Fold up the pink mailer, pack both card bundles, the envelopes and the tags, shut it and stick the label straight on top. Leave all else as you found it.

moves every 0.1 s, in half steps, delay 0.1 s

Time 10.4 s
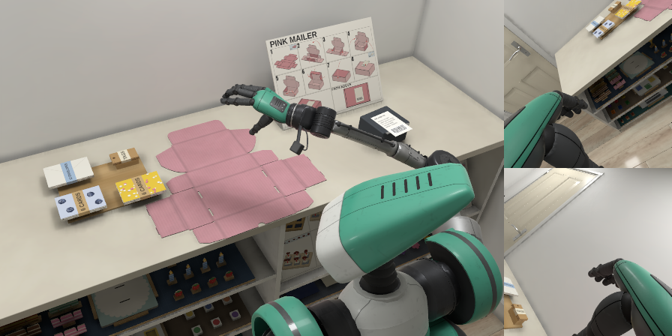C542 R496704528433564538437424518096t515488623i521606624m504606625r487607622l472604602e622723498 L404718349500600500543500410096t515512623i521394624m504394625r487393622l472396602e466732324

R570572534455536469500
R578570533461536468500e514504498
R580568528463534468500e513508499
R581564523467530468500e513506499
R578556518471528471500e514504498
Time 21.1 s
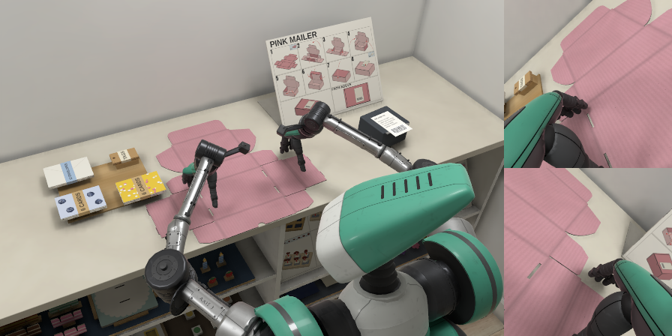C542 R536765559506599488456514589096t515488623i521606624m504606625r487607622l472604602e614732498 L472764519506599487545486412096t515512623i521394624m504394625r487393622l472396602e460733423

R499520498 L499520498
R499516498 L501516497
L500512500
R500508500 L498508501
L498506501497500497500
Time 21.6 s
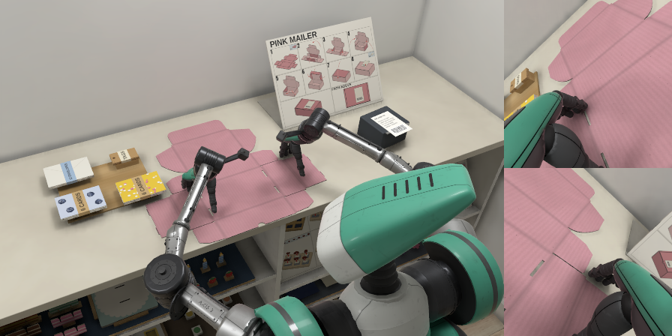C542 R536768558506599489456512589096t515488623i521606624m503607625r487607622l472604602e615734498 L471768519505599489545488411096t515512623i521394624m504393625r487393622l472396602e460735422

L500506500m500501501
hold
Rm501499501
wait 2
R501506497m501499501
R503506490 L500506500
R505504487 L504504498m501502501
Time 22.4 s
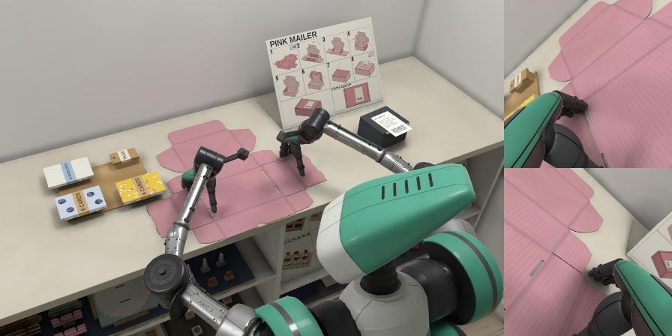C542 R536768558506599490456512589096t515488623i521606624m504607625r487607622l472604602e615734498 L471768519506599489545487411096t515512623i521394624m504393625r487393622l472396602e460735422

R513504484 L510504498
R526504483m500495502 L522504495
R539504484497502497500 L539504490497502499500
R543504484m499494501 L542504487497504499500
R540506486496502500500m499494501 L535504490
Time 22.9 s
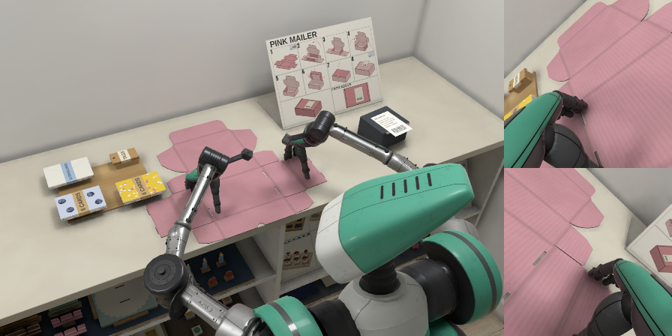C542 R540768555506599489456512589096t515488623i521606624m505609625r487607622l472604602e622735498 L475767518506599489545487411096t515512623i521394624m504393625r487393622l472396602e460736422

R529506491496502500500 L523504493m500502501
Rm499495501 L512504497
hold
Rm498495501
L502504499
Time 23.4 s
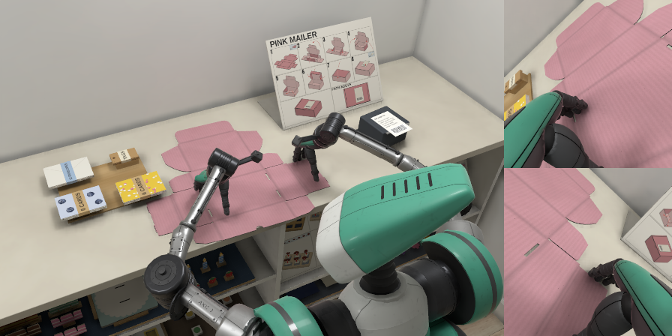C542 R546768553505599489457512589096t515488623i521606624m505606625r487607622l472604602e628736497 L480767516506599489544487411096t515512623i521394624m504394626r487393622l472396602e460736422

R503506501 L495494504
R502504504 L484474513
R499502507 L467464526498502505500
R499500509 L449470540495506515500m500499499
R499500507m499499500 L436486550496508521500
Rm499501500 L426494556497508525500
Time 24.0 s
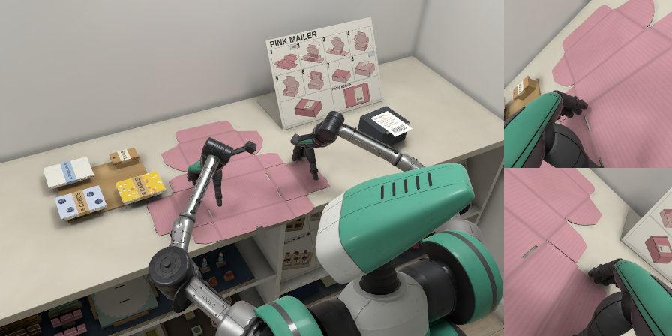C542 R546768554506599488457513589096t515488623i521606624m504602626r487607622l472604602e626735497 L473762521501599486542487410096t515512623i521394624m504395626r487393622l472396602e463732426

R500502500m499503499 L424502553498506527500m500499500
Rm500504499 L431508548497506525500
Rm500505499 L445516540499506520500
L460528529
Rm500504500 L474526517
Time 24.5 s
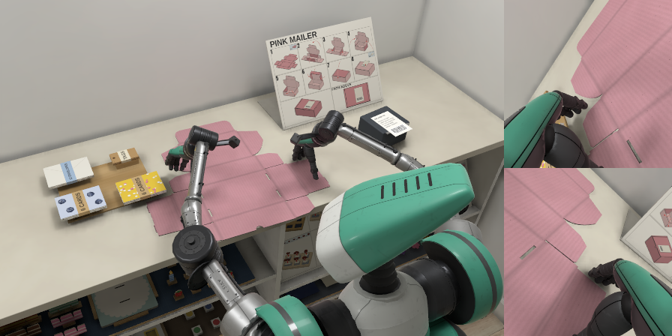C542 R546768554506599488457514589096t515488623i521606624m503604625r487607622l472604602e626735497 L455763534481597483539492408096t515512623i521394624m504394625r487393622l472396602e475728436

L488514507501500502500
Rm501503500
Rm501503500
hold
L500502500
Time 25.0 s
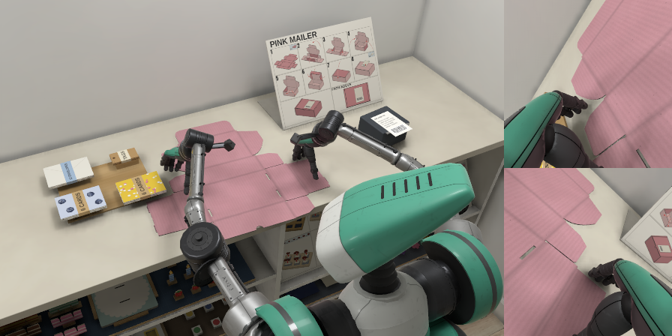C542 R546768554506599488457514589096t515488623i521606624m504607625r487607622l472604602e626735497 L451766536479596483539493408096t515512623i521394624m504394625r487393622l472396602e478728438

hold
L501502502
L501502502
Rm501501499
hold
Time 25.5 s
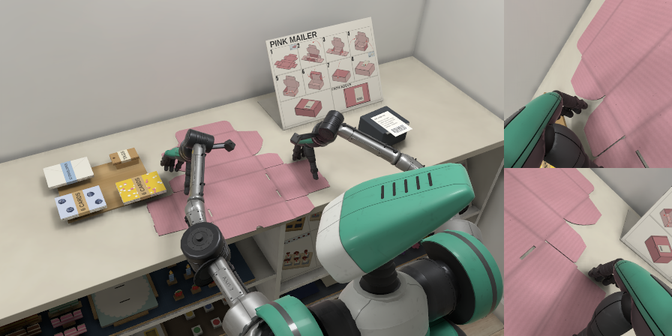C542 R546768554506599488457514589096t515488623i521606624m504607625r487607622l472604602e626735497 L451767537479596483539493408096t515512623i521394624m504394625r487393622l472396602e478729438

hold
L500502500
Rm500500501 L500508500
L500514500
R500502500 L499516498
R500504500m500499500 L500512500
L500508500
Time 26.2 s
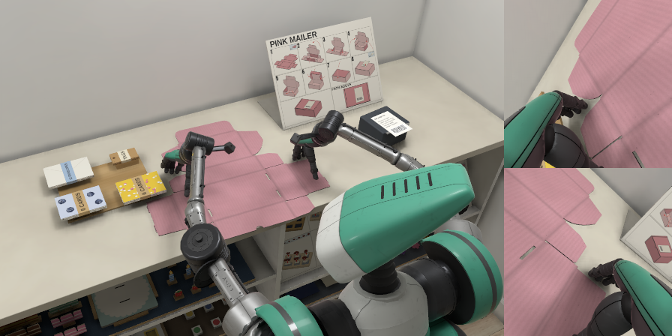C542 R546768554506599488457513589096t515488623i521606624m504607625r487607622l472604602e626735497 L451769537479596483539493408096t515512623i521394624m504394625r487393622l472396602e478730438

hold
hold
Rm500498501
L509504501
L519504499
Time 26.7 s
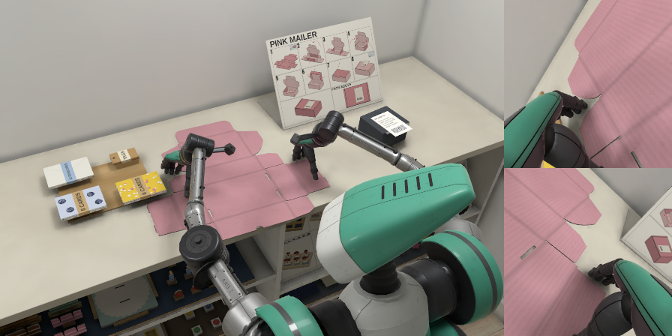C542 R546768554506599488457513589096t515488623i521606624m504607625r487607622l472604602e626735497 L451770537478596484539494408096t515512623i521394624m504394625r487393622l472396602e477730438

L527504498
Rm501498501 L529504497i501501500
L526504496497498499500
L526504494
L527504491497496499500
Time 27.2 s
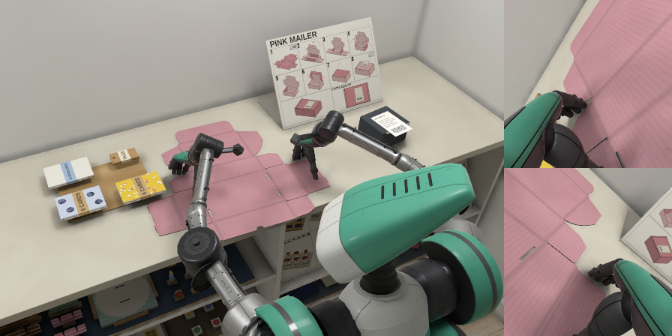C542 R546768554506599488457513589096t515488623i521606624m504607625r487607622l472604602e626735497 L458770536478596484540494408096t515512623i520393623m504393625r487393622l472396602e476731437

R501504497 L527504491499496498500i502503502
R502504495 L527504491497496499500i502504502
R501504491m500497500 L524504490497496499500m501502500
R501504491 L520504492
R503502490 L513504495
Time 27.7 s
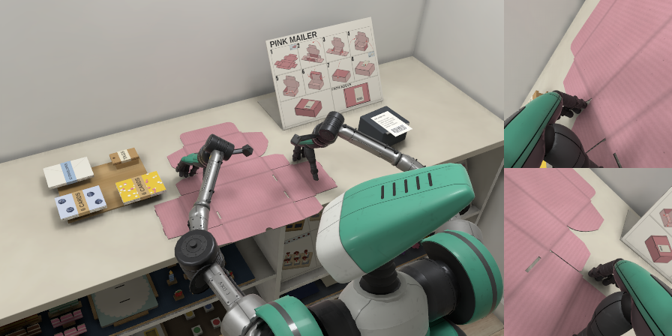C542 R546768553506599488457513589096t515488623i521606624m504607625r487607622l472604602e627736497 L464770534479596483543494410096t515512623i521393624m504393625r487393622l472396602e475732436

L507504497497500499500i501504501
Rm500497501
R500502500 L504504498
Rm500497501 L502504499497500499500m499499500
hold
Li502505502
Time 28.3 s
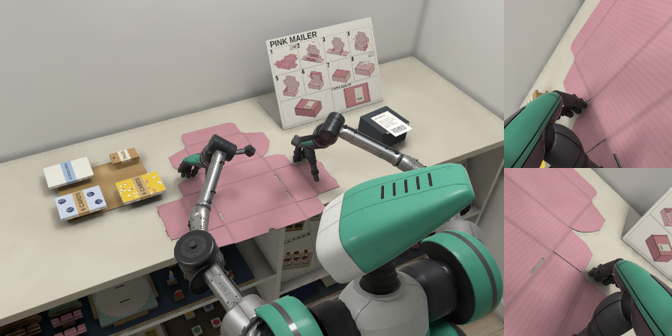C542 R546768553506599488457513589096t515488623i521606624m504606625r487607622l472604602e627736497 L465770534479596483544494410096t515512623i521393624m504394625r487393622l472396602e474732436

Li502506502 B499500500
B491496499
Li501507502 B478489497
Li502510503 B465482495
Rm499494502 Li502512504 B459479494
Li503512503 B462480494
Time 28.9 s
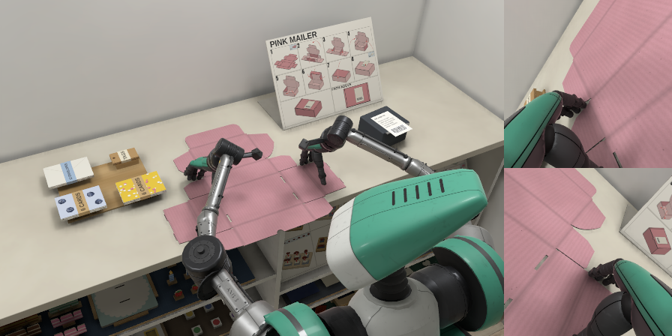C542 R554768547506599488457513590096t515488623i521606624m505607625r487607622l472604602e636736491 L473770529479596484544494410096t515512623i520393623m503393625r487393622l472396602e482732431

Rm499497501 Li502509502 B472485496
Rm499500500 Li501506501 B486493498
Rm500502499 L494510502
Rm500502499
hold
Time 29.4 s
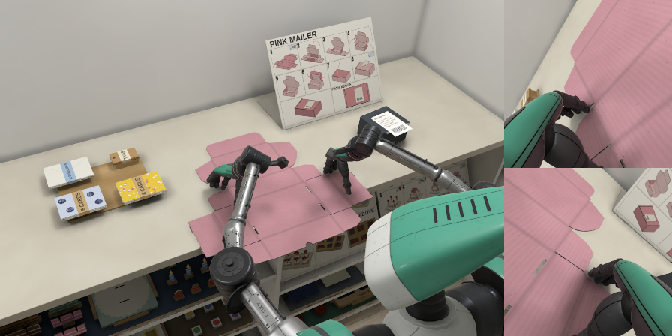C542 R568768539505599488459513590096t515488623i521606624m503603626r487607622l472604602e648736482 L487769522479596484542494409096t515512623i521404626m504393625r487393622l472396602e494732424

Rm501504500
Li500502501
Rm500504500
hold
Li500502500
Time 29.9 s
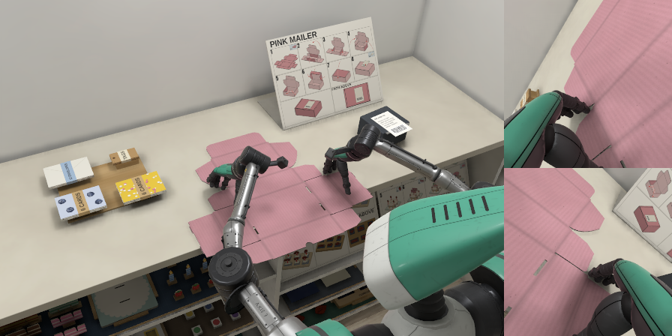C542 R568768539506599488459513590096t515488623i521606624m504605626r487607622l472604602e648736482 L487769522479596484542495409096t515512623i521404627m504393625r487393622l472396602e494732424

Rm500503499 Li500501500
Rm500503499 Li500500499
R498492501500500500500t500505501i500495501m500496499r500495500l500497502 L496494502500500500500t500495501i500497500m500505500r500505500l500503502
R495472498t500510501i500490501m500489500r500489500l500492504 L490476502i500495499
R488458486503498503500t500512501i500488501m500487501r500488500l500491504 L485462500500500496500t500495501m500505500r500505500l500503502
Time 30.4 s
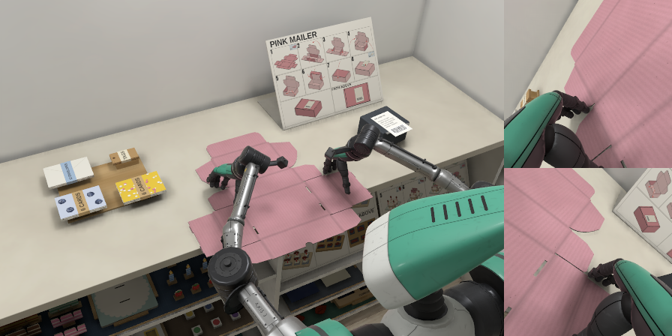C542 R568767539506599488459513590096t515491624i521602625m504604625r488603622l472603603e648736482 L486768522478596485541495409095t515509624i521402626m504396625r488396622l472397603e493732424

R480458463511494506500t500513500i500488500m500487501r500488500l501492504 L484462492503500490500t500496501i500499499m500501500r500504500l500503502
R473470440522488511500t500512500i500488500m500488500r500488500l501494503 L477472481506500483500t500491502i500504501m500502501
R468482420528484515500t500512500i500489500m500488500r500488500l500490502 L470482475507502475500t500499500i500501500m500501500
R462490407528484517500t500513500i500488500m500488500r500488500l500489502 L465488471509502468500t500495501i500502501m500502500
R459494404529484518500t500501500i500498500m500496500r500495500l500492500e530512490 L463492468511502468500t500491501i500504501m500503500
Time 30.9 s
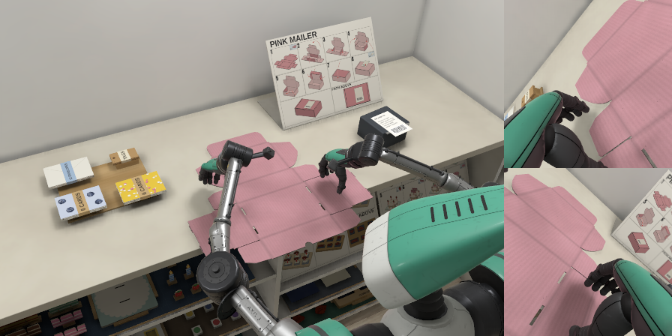C542 R561759526497600505450494587058t515511624i521583626m504584625r488583622l473587609e653735481 L481761519493599489540493408087t515502625i521402626m504400625r488401622l472402606e488731420

R457498405529484518500t500507500i500497500m500499500r500495500l500494500e525512492 L462492466511500468500t500502499i500499499m500501500
R458506407527484519500t500499500i500498500m500498500r500498500l500499500 L462494466509500468500t500502499i500498499
R458514413525484520500t500503500i500495500m500495500r500496500l500496500 L465494467508502467500t500507499i500498499
R461518421526484522500t500503500i500496500m500495500 L463494468511502468500
R468524431523488519500t500510499i500495499m500498499 L465496471511502468500
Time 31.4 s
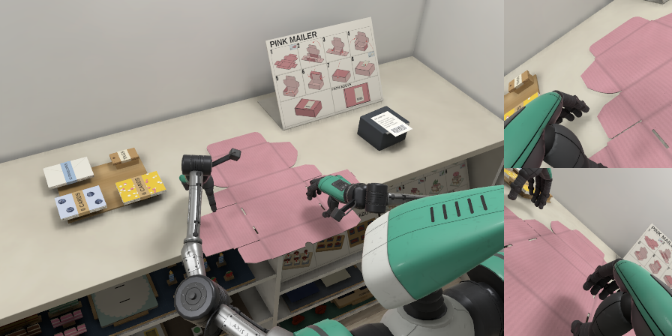C542 R549760503477593529443463573046t515516624i521576626m504577625r488576622l473579609e658740479 L472759510522597498536490407086t515503625i521402626m504401625r488401622l472402606e478735409

R476528447516492513500t500501500i500499500m500498500 L471500482511500468500
R484534466509496507500t500503500i500498500m500498500 L478506498513500469500
R492538481504498505500t500498500i500501500m500499500e498518496 L485516515514498471500
R498542490t500499500e504514494 L495518526514498471500
R501542493501500502500i500501500 L510516530511498474500
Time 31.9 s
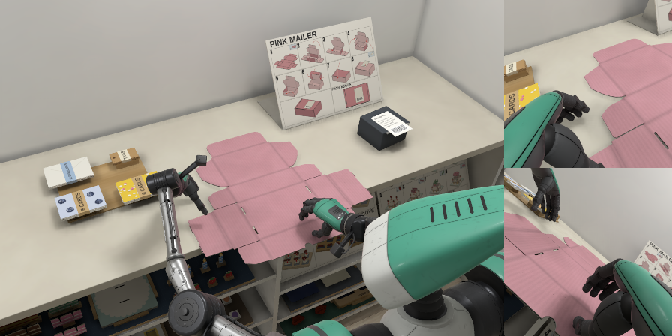C542 R544768493467586538444450565037t515521624i521573625m504574625r488575622l473577609e657748478 L467760510548587509533491406088t515504625i521402626m504401625r488401622l472402606e475740405

R502536495503500501500t500497500 L525514529507500480500
R503522497 L538512525504504483500
R503510497 L548508522501506487500
R503504497 L550504516497508488500
R503504497t500498501 L548500511496508491500
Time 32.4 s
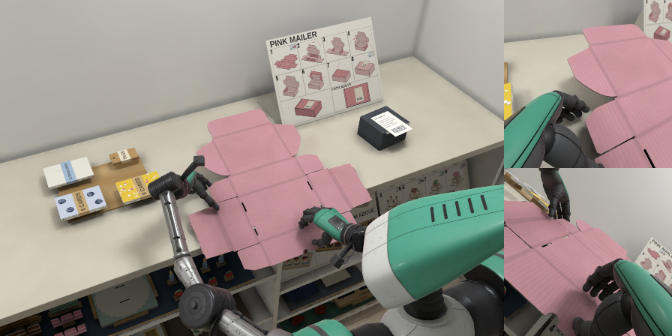C542 R544774492466586539444449565040t515519624i521574625m504574625r488575622l473577609e658751476 L476763517563577511529490405088t515504625i521402626m504401625r488401622l472402606e480743410

R503502497 L542498507494508491500
R498494501497500497500 L535498505495508493500e510490513
R491474510487500490500 L522498502497506497500
R480458521481500484500t500501500 L511500500
R467454535475500480500
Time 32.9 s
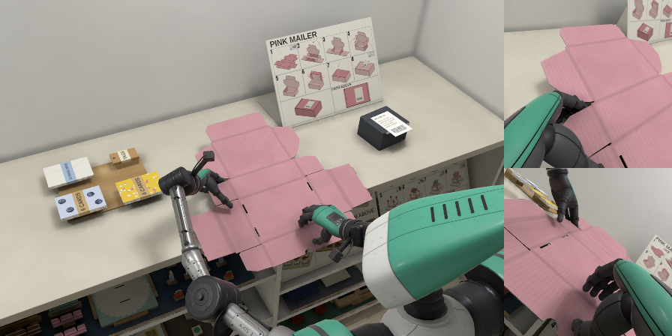C542 R543772493471589534442455568042t515518625i521574625m504574625r488575622l473577609e657750477 L485763518568574504522485404088t515504625i521402626m504401625r488401622l472402606e483742414

R453462549470498480500e434456525
R443472562468498481500 Li501499500
R441482567466498481500
R445494561467500483500
R456506550472500485500 L499498498499500498500
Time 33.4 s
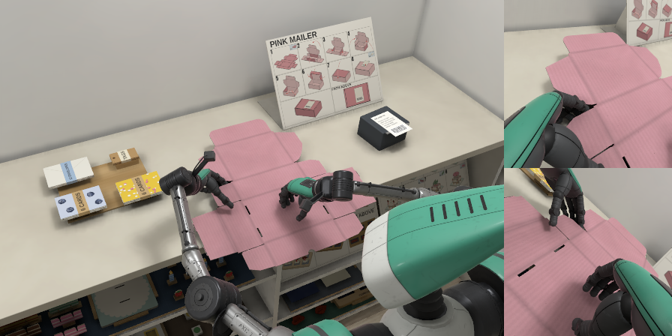C542 R531765506488599506435488575041t515519625i521574625m504574625r488575622l473577609e639740483 L485763518568574504522485404088t515504625i521401626m504401625r488401622l472402606e483742414

R469518536478500488500 L502500495500500496500i500500499
R479530524483500490500 L504500494502500495500
R488540513484500492500 L502500495502500495500
R494544507486500493500m500504502 L503496492505498496500
R499538503491502495500i501503501r500503501 L505490487509496496500i502502501
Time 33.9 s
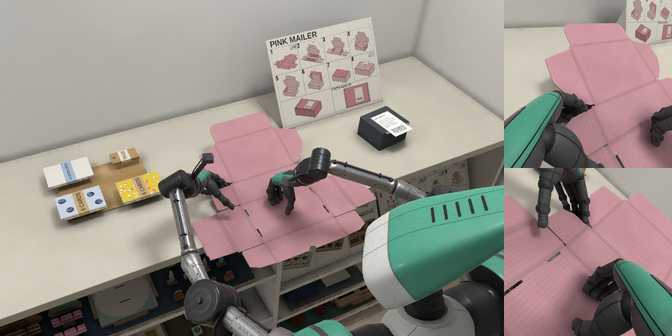C542 R525769512498599487435508575037t515519625i521571625m504570623r488572621l473577609e624738482 L486763517570571504522484404088t515504625i519400624m504401625r488401622l472402606e483743413

R500536500i501505501m500507503r500504501 L511490478513496495500i502503501
R500536500496500495500i501506502m499509504r500505501 L514494475516496496500
Ri501507502m499510504r499506501 L519498477514498497500i502508502m500501500
R502534499i501509502m499512504r499507502 L526502479508500499500i502511503
Ri501510502m500514504r499507502 L531506485506502500500i502514504m501502500
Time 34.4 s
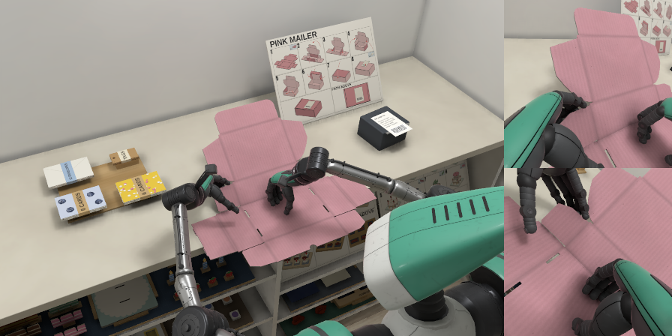C542 R524769513498599487435509576035t515519625i520569624m504568623r488572621l473577609e622738482 L489760512571568516526495404093t515504625i521392622m503400625r488401622l472402606e476751402

Ri501511502m500515504 L537510491504502500500i501517504
Rm500515505r500507502 L540514497505502502500i501520505
Ri502512502m500516505 L543520500506498504500i501524505m501504500
Ri502513502m500517505r500507502 L546524501509490507500i502526506
Ri502513502m500518505r500507501 L545528499513484510500i503529506m502505501
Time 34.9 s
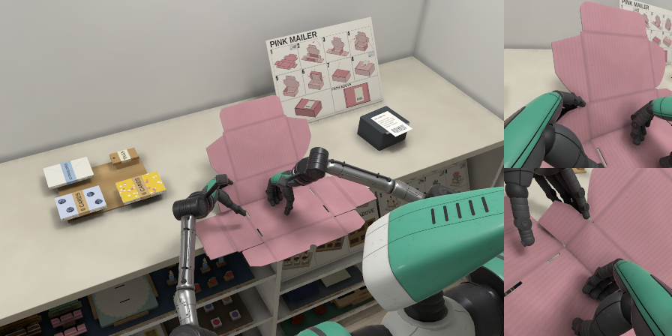C542 R524769512499599487435509576037t515519625i520571625m504570624r487574621l473577609e622738482 L493760509567568529535506406095t515504625i519390622m502399625r488401622l472402606e474756394

Ri502513502m500518505r500507501 L545532499515482511500i503531506m503505501
Ri502514501m500519504r500507501 L543534500515482509500i503533506
Rm500519504 L539534501509488507500i502534505m503506500
Ri502514501m500520505r500504501 L535530505502498504500i501536504e502510495
Li500537504
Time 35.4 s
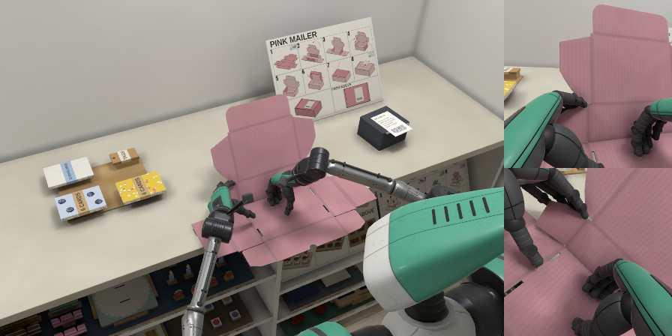C542 R524769512499599487435509576039t515519625i521574626m504572624r487577622l473577609e622738482 L497761509551566555553526419093t515504625i522392623m504401625r488401622l472402606e472761383

Rm501520505r500503501 Li500539504
Rm501521504r500502501 Li500539503
L521528509488514498500i500540503m502505501
Ri501511500m501522504r500501500 L512524508483518496500
L506518509480522493500
